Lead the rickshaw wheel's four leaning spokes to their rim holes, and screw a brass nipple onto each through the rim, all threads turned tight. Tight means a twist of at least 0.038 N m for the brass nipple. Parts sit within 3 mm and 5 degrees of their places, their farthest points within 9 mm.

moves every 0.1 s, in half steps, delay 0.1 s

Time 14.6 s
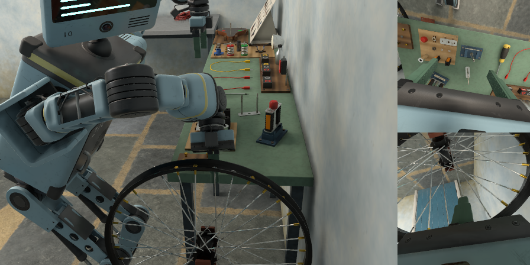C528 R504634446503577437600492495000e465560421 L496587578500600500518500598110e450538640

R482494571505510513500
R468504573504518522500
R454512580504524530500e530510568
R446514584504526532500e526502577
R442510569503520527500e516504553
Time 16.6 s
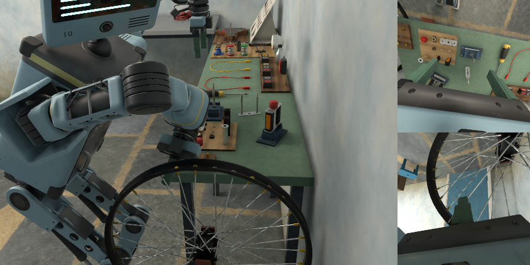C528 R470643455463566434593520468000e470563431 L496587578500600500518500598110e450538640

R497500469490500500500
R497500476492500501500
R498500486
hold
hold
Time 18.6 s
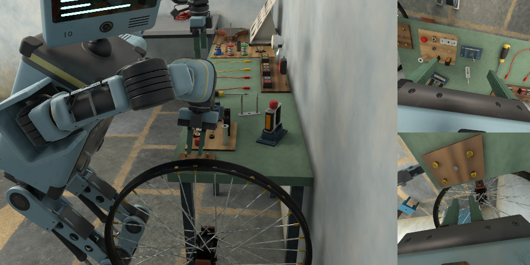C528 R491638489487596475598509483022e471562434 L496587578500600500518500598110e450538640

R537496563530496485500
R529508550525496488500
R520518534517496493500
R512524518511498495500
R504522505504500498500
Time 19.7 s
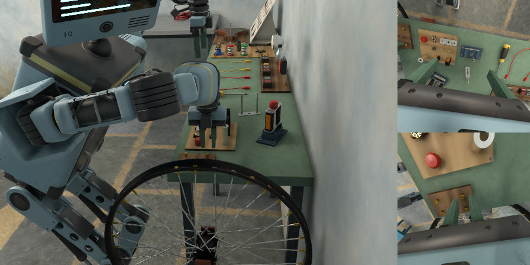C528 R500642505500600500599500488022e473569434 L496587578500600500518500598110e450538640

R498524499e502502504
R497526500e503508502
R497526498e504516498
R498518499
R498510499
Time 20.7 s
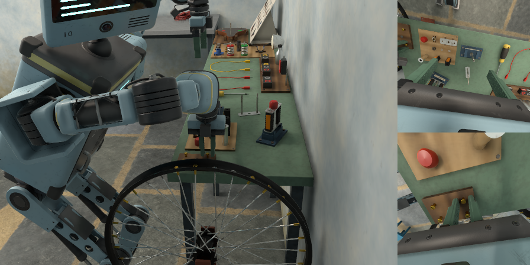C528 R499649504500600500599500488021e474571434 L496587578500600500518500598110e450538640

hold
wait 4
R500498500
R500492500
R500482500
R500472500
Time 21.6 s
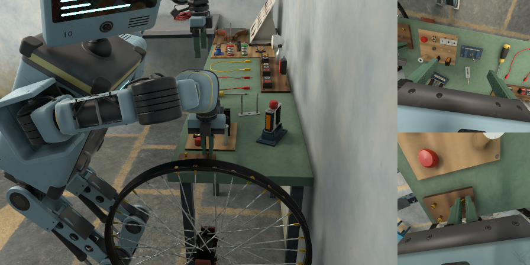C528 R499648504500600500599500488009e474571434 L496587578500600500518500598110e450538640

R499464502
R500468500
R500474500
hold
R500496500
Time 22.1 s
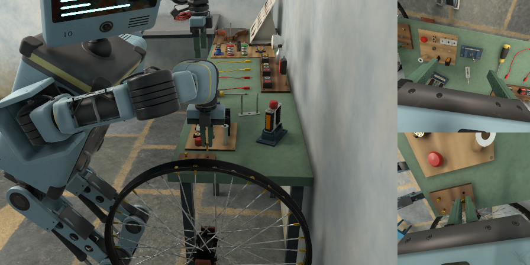C528 R499640504500600500599500488009e473567434 L496587578500600500518500598110e450538640

hold
hold
R504494491498500499500
R509488480496500499500
R516476460492500501500
R524464441489500502500
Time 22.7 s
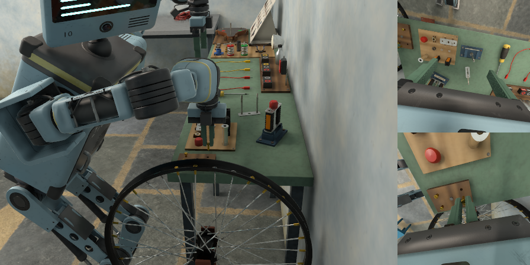C528 R500638501500600498599500488009e472566433 L496587578500600500518500598110e450538640

R534450421486500502500e478470475
R538442407482500502500
R541438400480500501500
R543436398479500502500
R544434396479500502500
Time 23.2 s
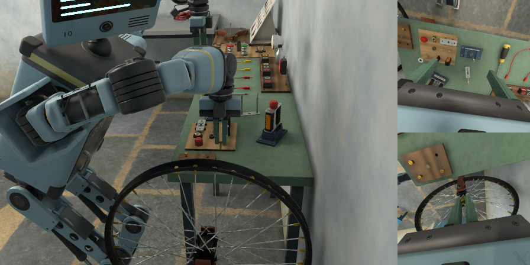C528 R509626480499599484599499488009e467560426 L496587578500600500518500598110e450538640

R543438398482500505500
R533450401490500508500e481486482
R521464407502502511500
R509480418514504515500
R498496433523506519500
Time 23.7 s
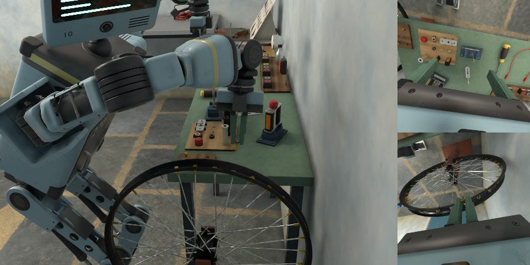C528 R519610451491597475599506487009e462556420 L496587578500600500518500598110e450538640

R493510451520504517500
R491520467514502512500
R493526483
R493524493502502501500
R497516498
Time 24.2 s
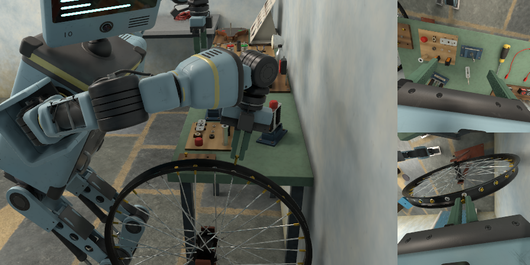C528 R517614441480597489597519486009e459562412 L496587578500600500518500598110e450538640

R498506499500500500500
hold
hold
R502502501
R503508500
R501508498
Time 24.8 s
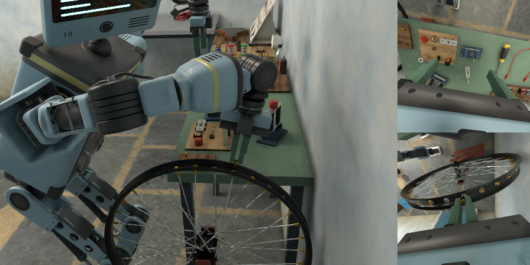C528 R517616441480597489597519486009e459563411 L496587578500600500518500598110e450538640

R500506497
R498504496
R498506496
hold
R498504499
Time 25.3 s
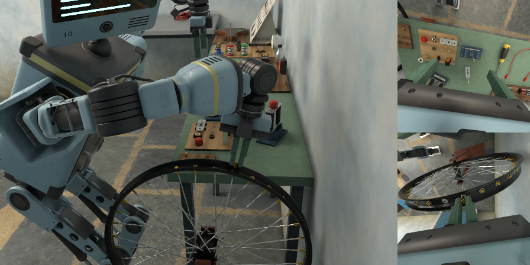C528 R517618440480597489597519486009e459564411 L496587578500600500518500598110e450538640

R498506499
R498508499
R500506500
hold
hold
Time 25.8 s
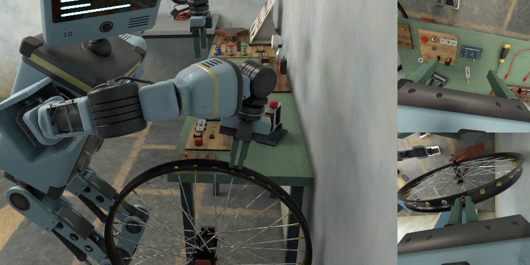C528 R517619440480597489597519486009e459565410 L496587578500600500518500598110e450538640

hold
R497506500
R497512500
R497514498
R498512499500500500510
R498508499500500500507
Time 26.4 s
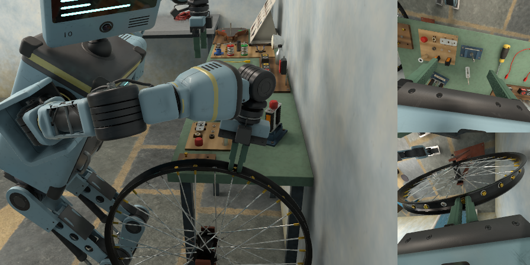C528 R516621439480597489597519486009e459566409 L496587578500600500518500598110e450538640

hold
R499502502
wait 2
R500500503
R502490504e501492506
R504482505500500500484e501488508
R503484502e500486507
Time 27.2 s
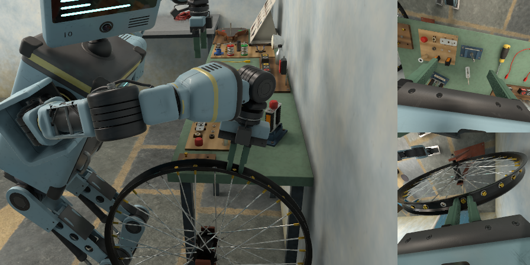C528 R516621439480597489597519486016e459565410 L496587578500600500518500598110e450538640

Re499496502
hold
R500500500503494502500
R500498500511458508500
R498500499521420515500
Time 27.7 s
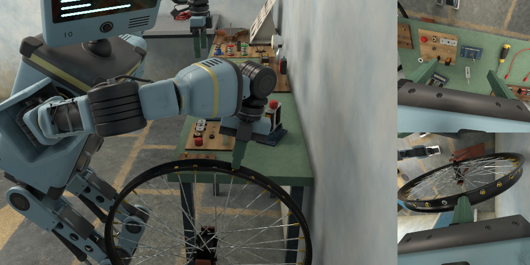C528 R517619440479597489597519488000e459564410 L496587578500600500518500598110e450538640

R498500499526404518500
R501500498526402518500e511514508
R500500500529400518500
R498500499531400519500
R498500499533400519500e510516507
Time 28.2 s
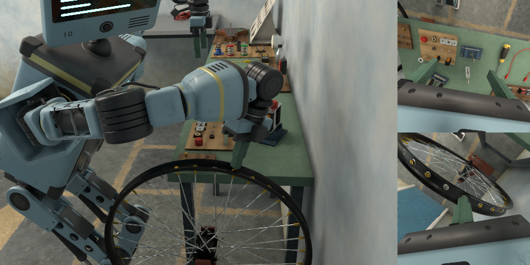C528 R516619440472596490568527568000e462569412 L496587578500600500518500598110e450538640

R498500499536402518500
R498500499536404518500
R498502499535410517500e510512510
R496508499522442511500
R494514498505486503500e497496498
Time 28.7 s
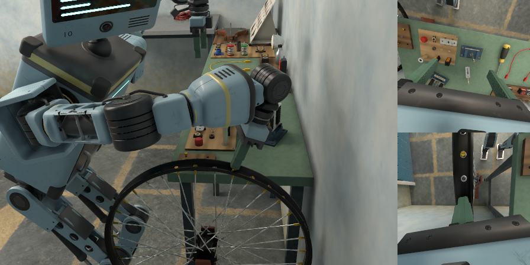C528 R516619439464593491484503599000e465573414 L496587578500600500518500598110e450538640

R496512499483542496500e493492495
R498508499464588492500e497488500
R498508499457610492500e496484502
R498508499454614492500
R498508496453614491500
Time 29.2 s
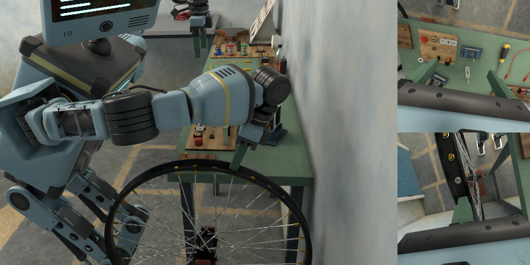C528 R515620439464593492527519594000e464570414 L496587578501600500518500598110e450538640

R498508496453612491500
R498508496454612492500
R500508497454612492500e497486505
R501508496453614491500e495480507
R499508494453612491500e495480507
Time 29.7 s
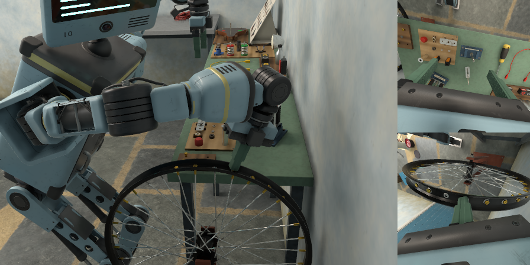C528 R515620440463592492592538512000e464567416 L496587578500600500518500598110e450538640

R499506494453614491500e495482507
R497506493453614491500
R496508495453612491500
R498508496453612491500e496478512
R500508497453614491500
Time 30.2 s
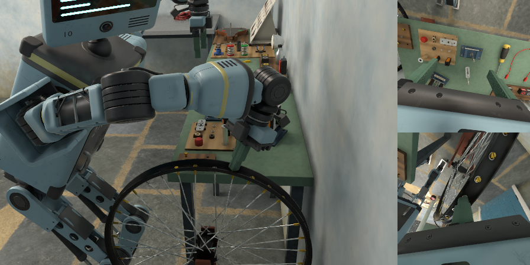C528 R515620439463593492553513416000e463562418 L496587578500600500518500598110e450538640

R500508497453614491500
R498508496454612492500
R498506496454612492500
R496506495453612491500e498474520
R497506498453614491500
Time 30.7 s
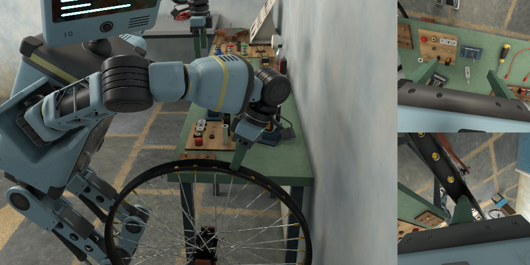C528 R516620439463593492454474415000e463556422 L496587578500600500518500598110e450538640

R498508499454614492500
R498508499454612492500
R500508497454610492500
R500506497454608492500
R498506496455606491500
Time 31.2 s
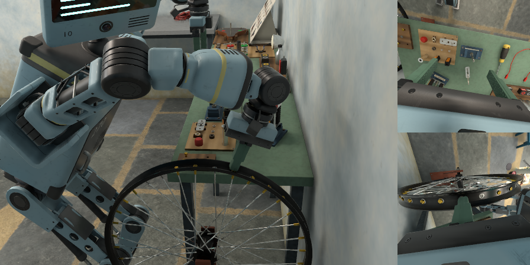C528 R515620440463593491407464509000e462550428 L496587578500600500518500598110e450538640

R498506496457604492500
R500506497472572495500
R500508497488530499500
R500508500497508500500
hold
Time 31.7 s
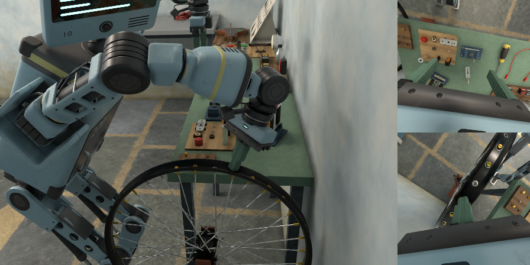C528 R515620439463593491437482576000e462549430 L496587578501600500518500598110e450538640

hold
R503500500e501508491
R507492500503492500500e502514484
R506492499518456503500e501528467
R500496500533418506500e502534462
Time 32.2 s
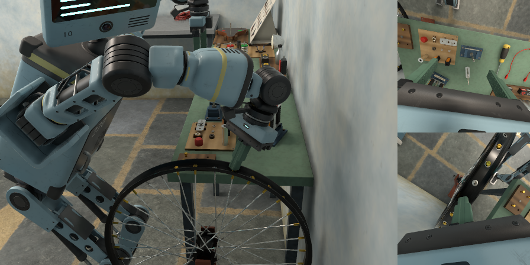C528 R516619439463592491436481574000e463551428 L496587578500600500518500598110e450538640

R500500497540398509500
R500500500545392509500
R500500500545390509500
R500500500545390509500
R500500500545390509500e502516490
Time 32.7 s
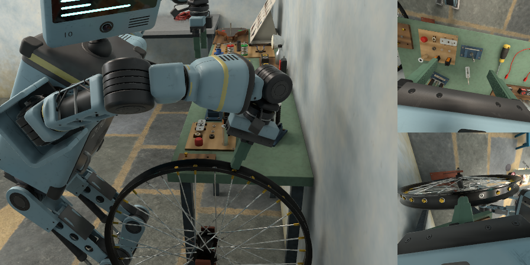C528 R516619439463593491408462486000e463558421 L496587578500600500518500598110e450538640

R500500500546390511500
R500500500545394509500e502510494
R501500498540400509500
R500500500541400507500
R500502500543394508500
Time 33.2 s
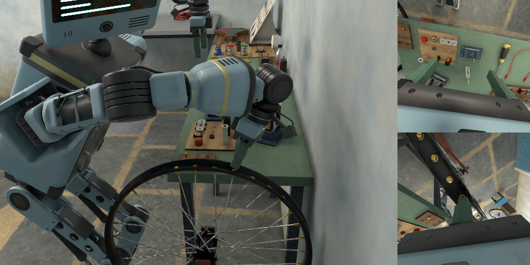C528 R516619439463592491471479407000e464562418 L496587578500600500518500598110e450538640

R500500500545392509500e502514494
R500500500545390509500
R500500500545390509500
R498502499545390509500
R498500499545390509500e502514494
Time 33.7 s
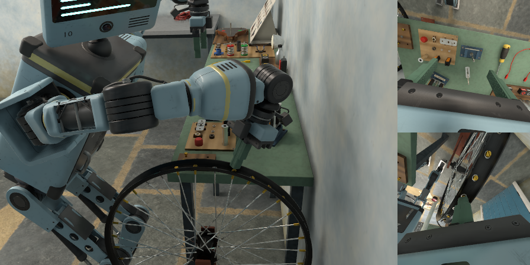C528 R516619439463593491565519426000e464567416 L496587578500600500518500598110e450538640

R500500500545390509500
R500500500546388511500
R500500500546390511500e502514497
R500500500545390509500
R500500500545390509500
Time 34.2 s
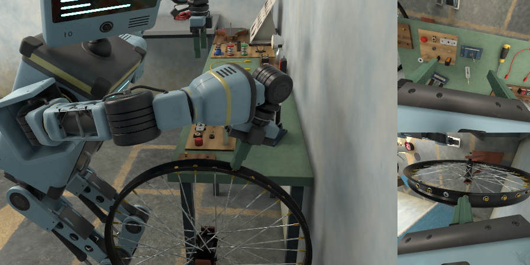C528 R516619439463593491588538528000e465571414 L496587578500600500518500598110e450538640

R500502500545390509500
R501500498545390509500e503508500
R500500500545390509500
R499500502545392509500
R497506500533418509500e497502498
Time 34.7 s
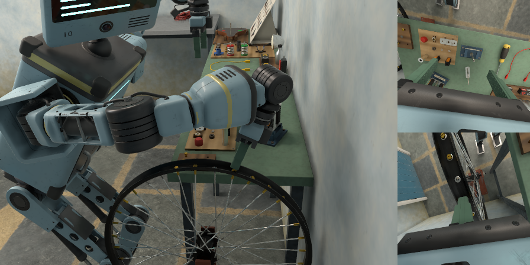C528 R516619439463593491513514598000e465575414 L496587578500600500518500598110e450538640

R494514498517460504500
R496514499494514498500
R498508499472568495500
R498508499459600493500
R498508496453612491500e497488500
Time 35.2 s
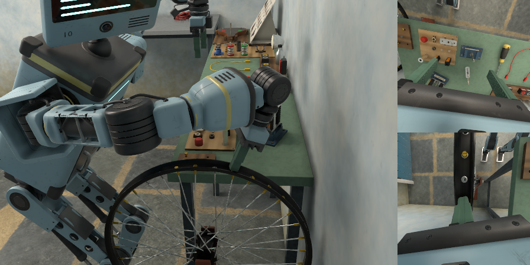C528 R515620439464593491488505599000e465575413 L496587578500600500518500598110e450538640

R498508496453614491500e494482501
R498508496453614491500
R498508496453614491500
R498508496454612489500
R498508496453612491500
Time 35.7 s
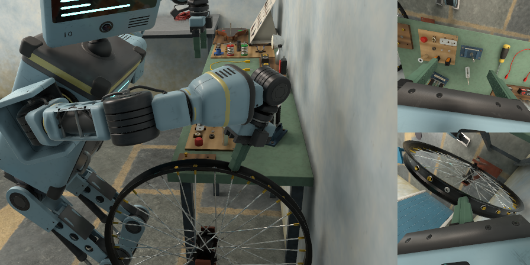C528 R515620439463593491577536553000e464571414 L496587578500600500518500598110e450538640

R499508494454614492500e497482505
R499506494454614492500
R497506493453614491500
R497506493453612491500
R498508496453612491500
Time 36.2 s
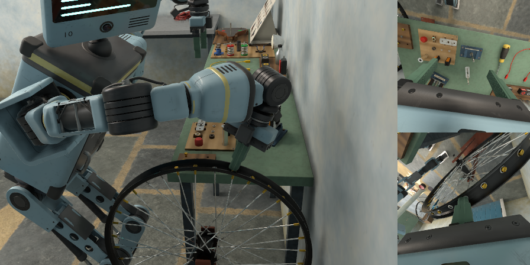C528 R515620440463593492575524438000e464567415 L496587578500600500518500598110e450538640

R498508496451614493500e498480510
R500508497453614491500e501478513
R500508497453612491500e498480510
R499508494453612491500e499482512
R499506494454614492500e498480513
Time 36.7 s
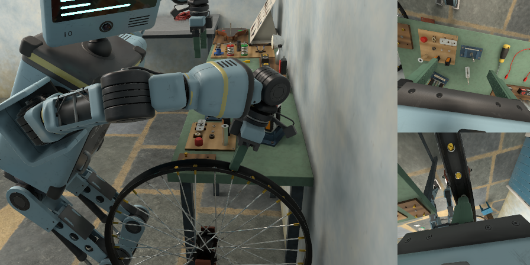C528 R515620440464593491483484403000e463561418 L496587578500600500518500598110e450538640

R498506496454614492500
R497508498453612491500
R498508499453612491500
R498508499454612492500
R500508497454612492500e501480523
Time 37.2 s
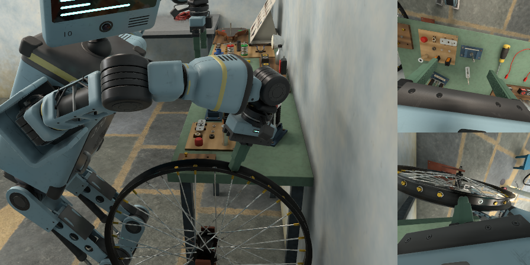C528 R515620439464593491414463466000e462556422 L496587578500600500518500598110e450538640

R500506497454612492500e500476527
R499506494453614491500
R498506496463588493500
R498508499482544497500
hold
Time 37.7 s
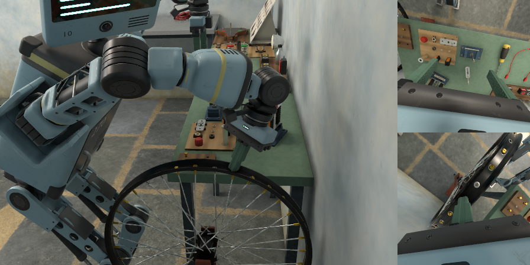C528 R515620439463593491433481572000e462550428 L496587578501600500518500598110e450538640

hold
R504500501
R507492500502494501500e503510495
R504492501517458504500e504530471
R501496498533418506500e502536462
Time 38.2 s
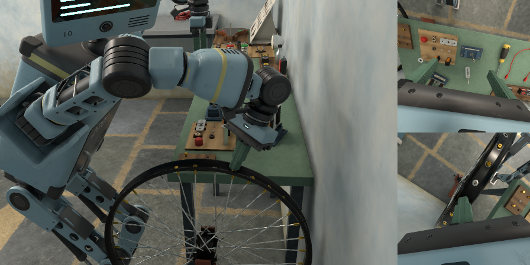C528 R516620439463592491436481575000e463551428 L496587578500600500518500598110e450538640

R500500497541398507500
R500500500545392509500
R500500500545390509500
R500500500545388509500
R500500500545388509500e502516490
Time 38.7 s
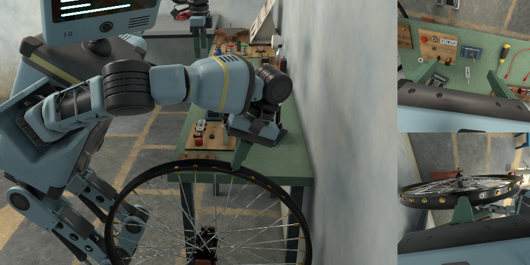C528 R516619439463593491408462487000e463559420 L496587578500600500518500598110e450538640

R500500500545390509500
R500500500543396508500e499506494
R500502500540402509500
R500500500540400509500
R501500498545394509500
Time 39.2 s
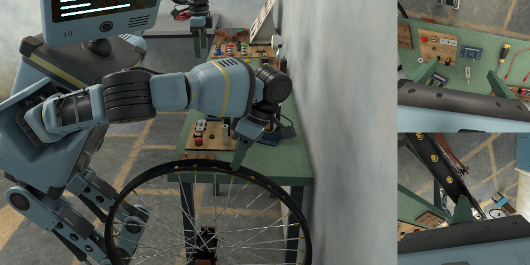C528 R516619439463593491470479407000e464563418 L496587578500600500518500598110e450538640

R500500500545390509500
R500500500545390509500e503514495
R498500499545390509500
R500500500546390511500
R500502500546390511500
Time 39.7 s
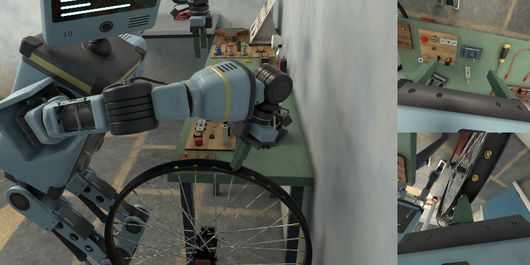C528 R516619439463593491557515419000e464567416 L496587578500600500518500598110e450538640

R500502500545390509500e502512497
R500500500545390509500
R500498500545390509500
R500500500546390511500
R498502499545390509500e502510497
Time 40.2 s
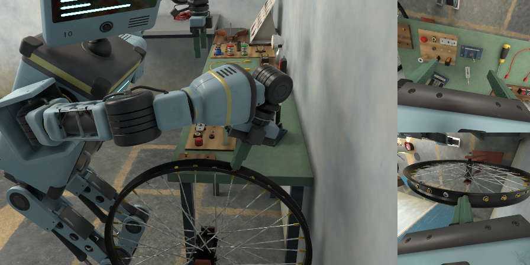C528 R516619439463593491588538528000e465572414 L496587578500600500518500598110e450538640

R500500500545390509500
R500498500545390509500
R500500500546390511500
R501502498545394509500
R498506499534418507500e497496498
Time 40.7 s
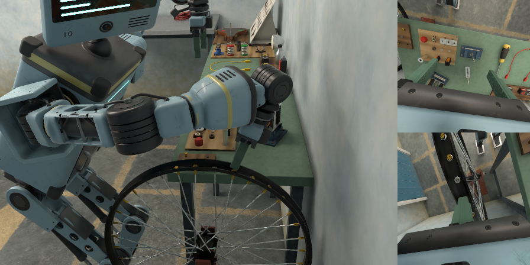C528 R516619439463593491513514598000e465575414 L496587578500600500518500598110e450538640

R493514500515460503500
R493514500494514498500
R498508499472568495500
R498508499459600493500
R498508499454610492500
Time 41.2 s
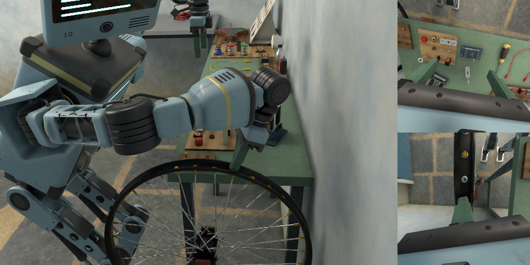C528 R515620439463593491498508600000e465575413 L496587578501600500518500598110e450539640

R498508499454614492500e496484502
R498508496453614491500e496482502
R498508496453614491500
R500508497453614491500
R500508497453614491500
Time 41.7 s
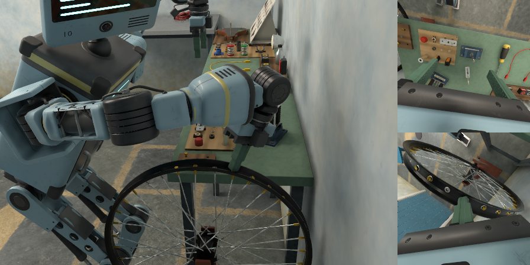C528 R515620439463593491582537544000e464571414 L496587578501600500518500598110e450538640

R499508494453612491500
R499508494454612489500e496484502
R499506492453612491500e497482505
R497508493453614491500
R498508496453614491500
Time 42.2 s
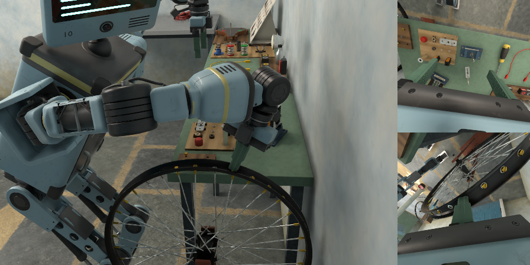C528 R515620439463593492575524439000e464567415 L496587578500600500518500598110e450538640

R500508497453612491500e498480510
R500508497453612491500e498476513
R500508497453614491500e498480510
R499508494453614491500e498482510
R499508494454612492500e499484512
